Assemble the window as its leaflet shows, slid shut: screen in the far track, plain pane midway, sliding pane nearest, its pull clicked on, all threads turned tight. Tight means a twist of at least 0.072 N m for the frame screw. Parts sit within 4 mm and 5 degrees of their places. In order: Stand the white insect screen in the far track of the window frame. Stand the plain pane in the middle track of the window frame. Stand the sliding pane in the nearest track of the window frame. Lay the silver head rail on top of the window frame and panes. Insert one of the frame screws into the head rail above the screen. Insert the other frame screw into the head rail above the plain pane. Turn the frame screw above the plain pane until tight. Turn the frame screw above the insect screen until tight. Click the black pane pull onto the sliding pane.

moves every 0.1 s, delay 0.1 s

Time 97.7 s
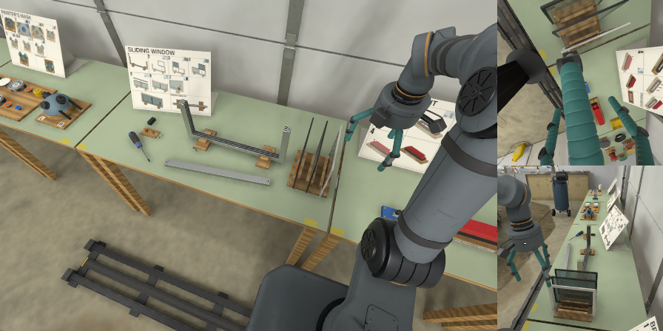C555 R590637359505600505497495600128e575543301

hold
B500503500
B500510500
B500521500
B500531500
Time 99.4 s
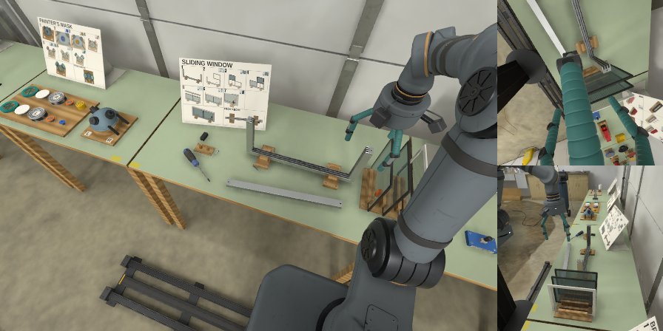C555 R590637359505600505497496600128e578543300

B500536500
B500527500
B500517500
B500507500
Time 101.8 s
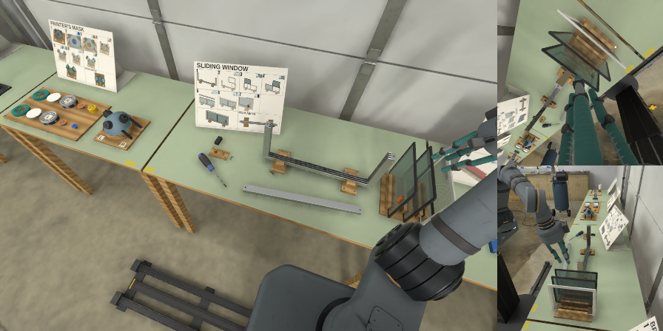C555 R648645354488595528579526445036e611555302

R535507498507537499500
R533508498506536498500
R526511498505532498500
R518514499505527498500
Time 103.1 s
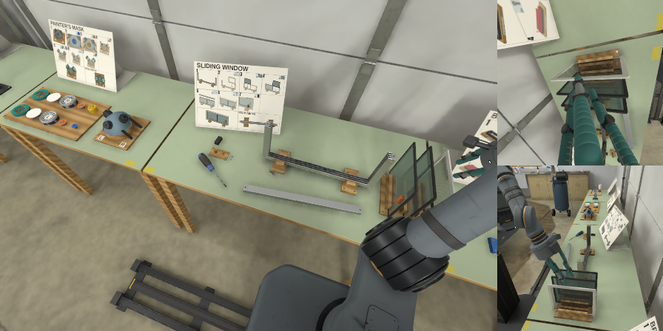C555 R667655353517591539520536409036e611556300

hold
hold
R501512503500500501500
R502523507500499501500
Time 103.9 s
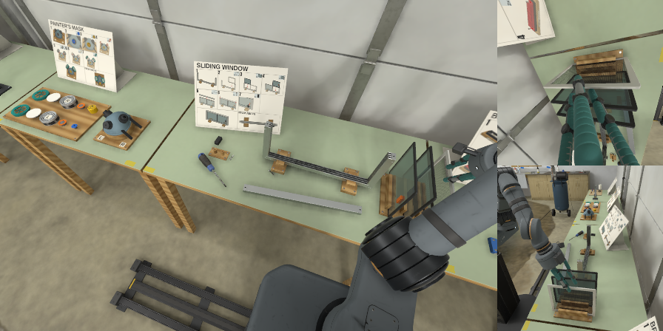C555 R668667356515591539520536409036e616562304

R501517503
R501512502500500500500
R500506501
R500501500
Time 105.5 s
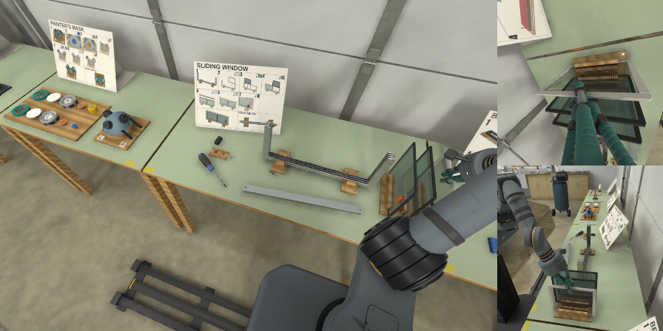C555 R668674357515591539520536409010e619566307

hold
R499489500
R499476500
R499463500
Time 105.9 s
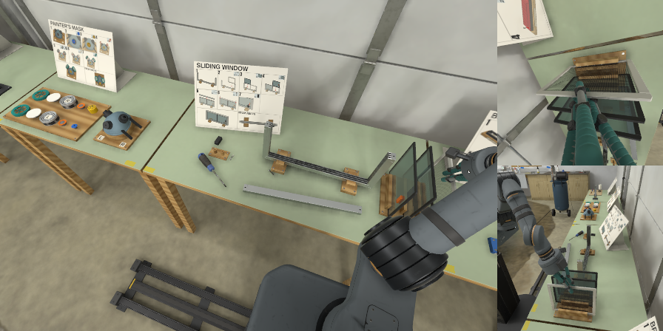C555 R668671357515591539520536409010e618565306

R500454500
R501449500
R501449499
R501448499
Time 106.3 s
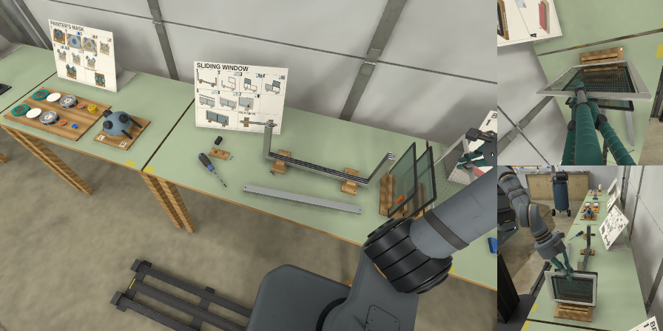C555 R668647357514591539520536409010e611555301

R501448500
R501448500
R501449500
R499454501
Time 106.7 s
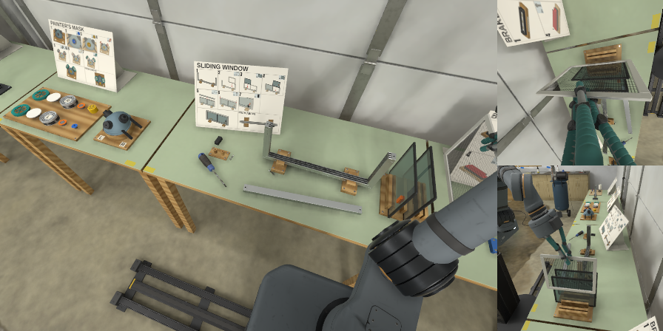C555 R668627357514591539520536409010e608552298

R496462503501497500500
R487476507501491500500
R478488511500485500500
R474496513500482500500
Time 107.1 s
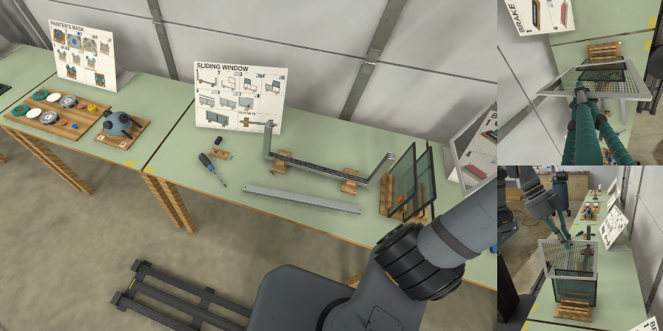C555 R664614359511591541529536411010e607550296

R473500512501482500500
R472502512501482500500
R472501512500482501500
R472502512500482501500
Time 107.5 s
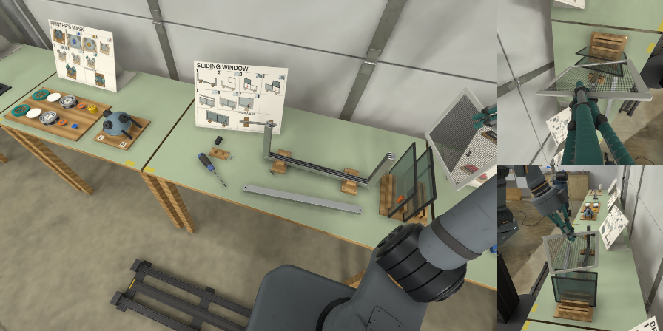C555 R651613364499590543552537423010e605549297

R472502512500482501500
R472502512500482500500
R472501512500482500500
R472501512500482501500
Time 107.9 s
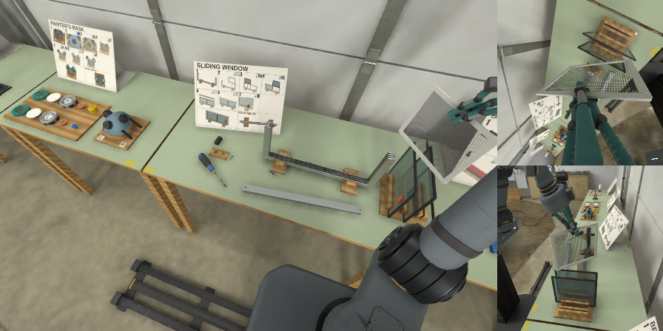C555 R639614370487591541571537440010e605550300

R473502511501483501500
R473502511501483501500
R472501511500482500500
R472501512500482500500
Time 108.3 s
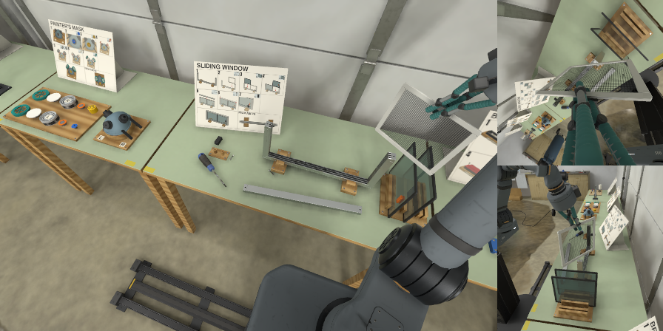C555 R627615375476590536584538462010e604552304

R472502512500482500500
R472502512501482501500
R472501511501483501500
R472501511500483500500
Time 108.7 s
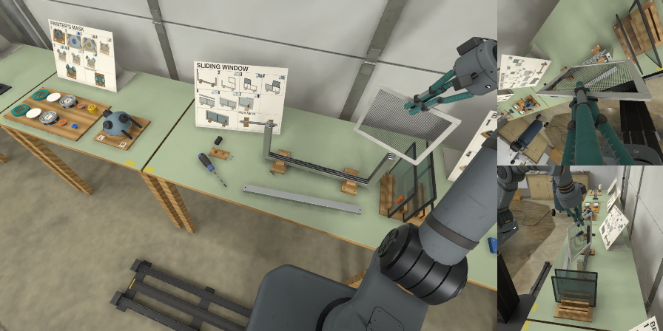C555 R614616380467590528592538487010e604555310

R472502512500482500500
R472502512500482501500
R474502511501483501500
R481501508501488500500
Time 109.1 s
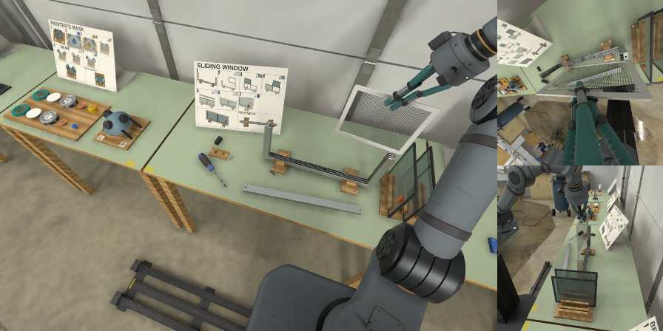C555 R602616385460590519592538512010e603561319

R489500504500493500500
R495500501
R499500501500499501500
hold
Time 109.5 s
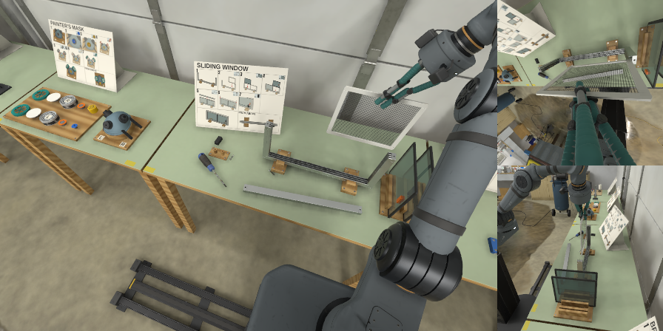C555 R597617386459590515590538521010e602565325

hold
hold
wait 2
R500501500
R500503500
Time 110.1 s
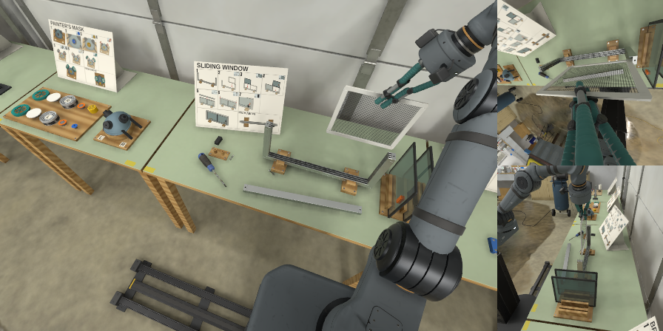C555 R597617387458590515590538521010e602566325

R500505499
R501505499
R501505500
R501505500
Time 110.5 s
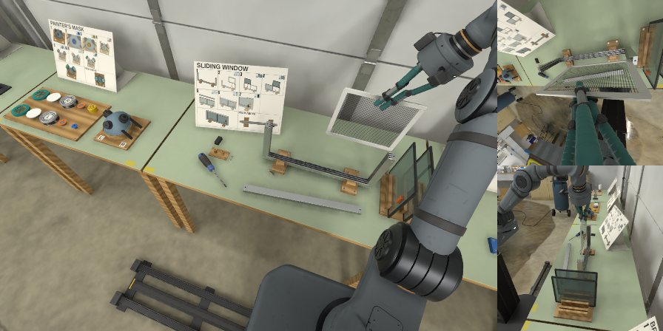C555 R598619387458590515590538521010e602565324

R500506500
R500505500
R501505499
R501505499
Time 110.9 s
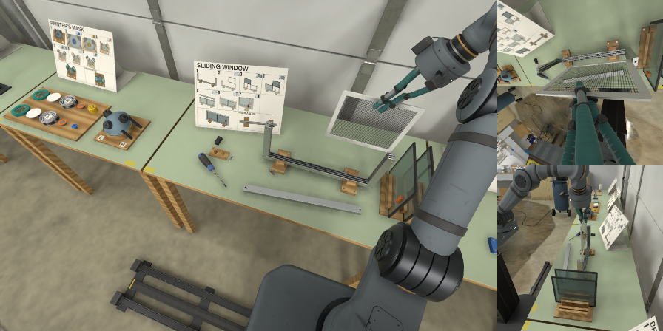C555 R598621387458590515590538521010e602565324

R500505500
R500505500
R500504500
hold
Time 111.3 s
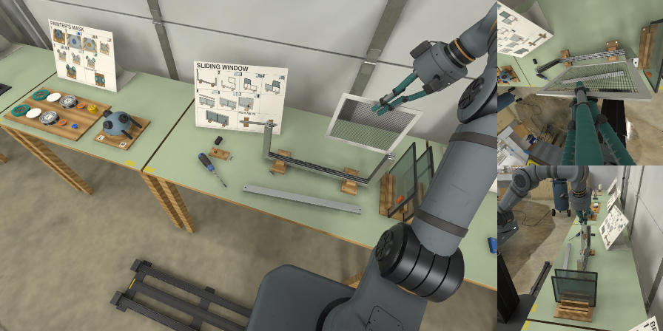C555 R598624386458590515590539521010e602564323

hold
hold
R499518500
R499537500
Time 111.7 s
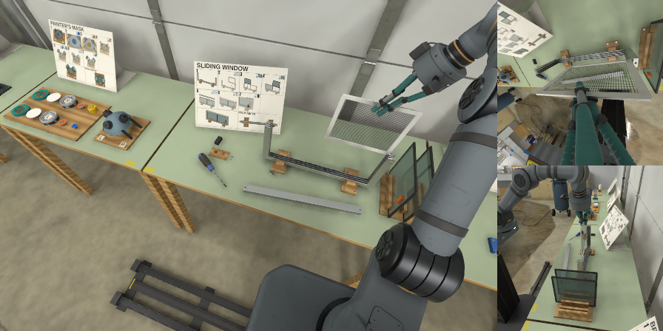C555 R598625387458590515590538521010e602564323

R499544501
R500543501
R499543500
R499543500
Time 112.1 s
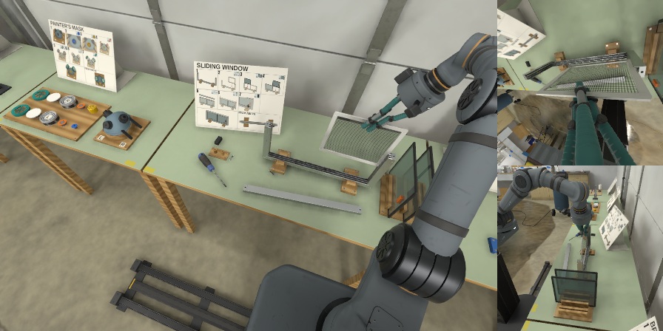C555 R597644387458589515590539521009e602565324

R499543500500501499500
R499541500
R499529500
R500516500
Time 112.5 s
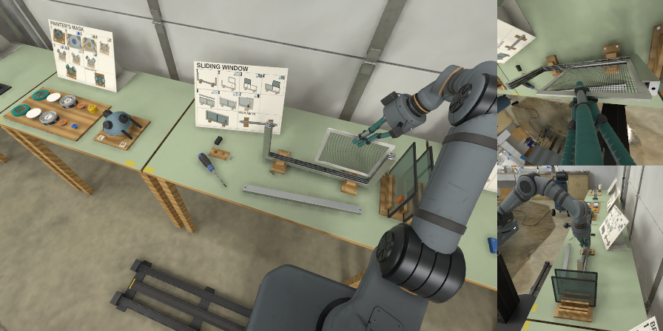C555 R597663387458590515590538520009e603570327

R500507499
R500503500
hold
hold
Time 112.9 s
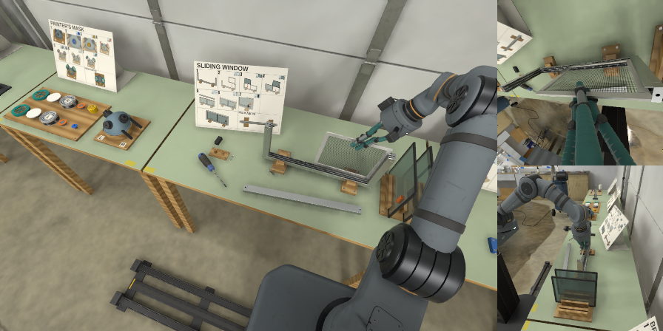C555 R597666387459590515590538520010e604572329

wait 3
R500500499
R501502499
R502503498
R502504499
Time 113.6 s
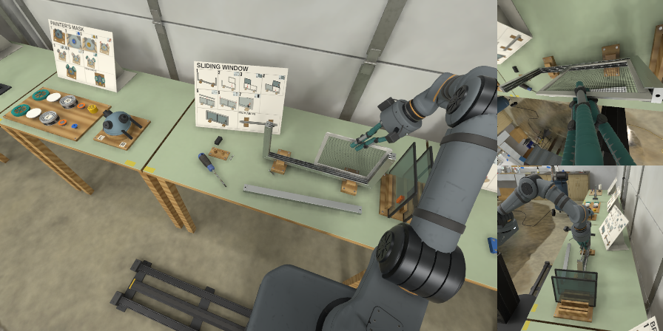C555 R597666386459590515590538520010e604572329

R501505499
R501505499
R501504499
R501504499500500499500
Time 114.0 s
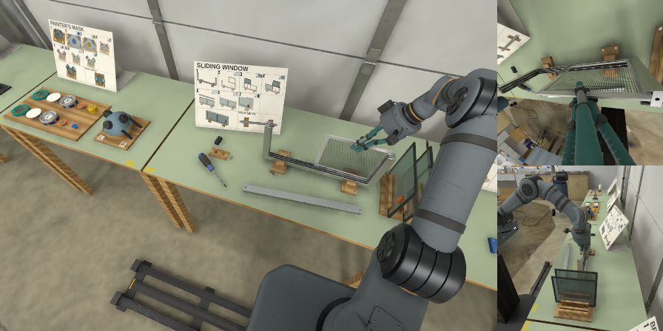C555 R598668386459590515590538521010e605573329

R500504499
R500504500
R500504500
hold
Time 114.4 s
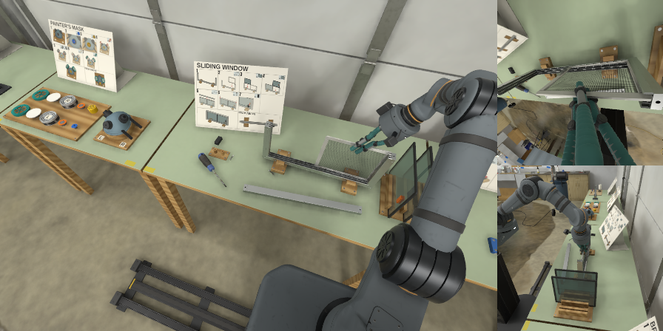C555 R598670386460590515591537521010e605573330

hold
R500501500500500500514
hold
R500500500
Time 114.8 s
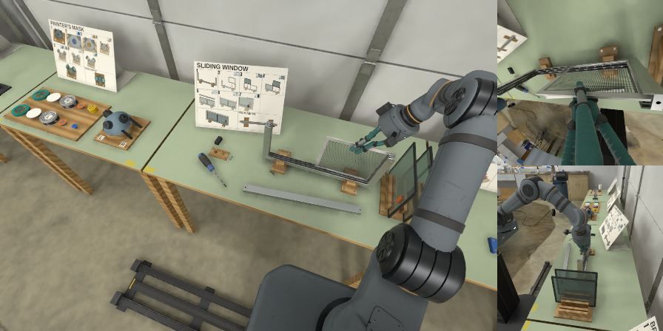C555 R598671386460591515591537521012e605573330

hold
hold
hold
R501493500500502500512
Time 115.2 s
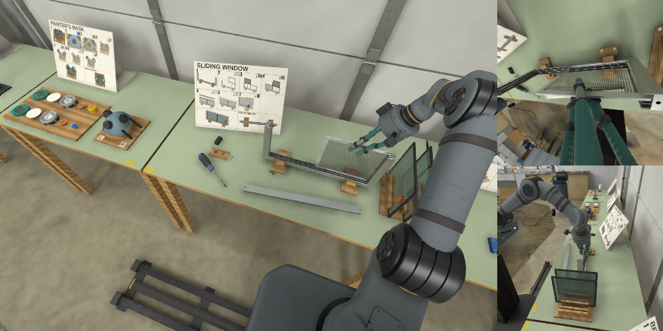C555 R598671386460590515591537521024e605573330

R504481499500504500500
R511473495500512500500
R521472490501524501500
R531478485501532501500
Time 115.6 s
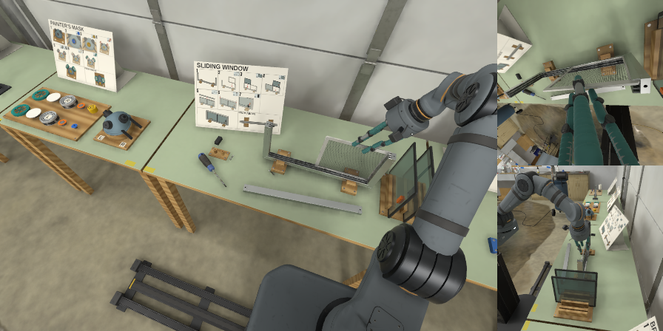C555 R601662385463590521593537507036e604568325

R539489481500534501500
R541498480500534501500
R542502479501534500500
R542502478501533500500e499488481
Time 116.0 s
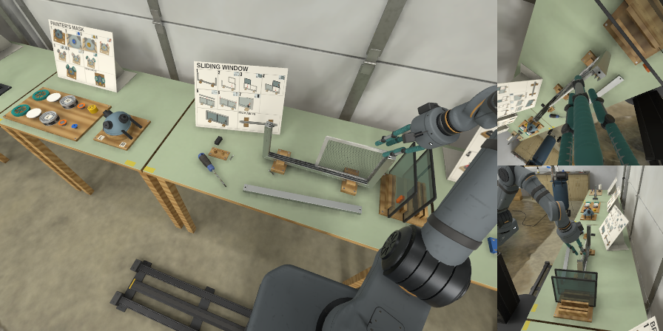C555 R618658377477590538583538460036e606557312

R542502477500533500500e498491485
R541502479500534499500
R542503478500534499500
R540502479500531499500
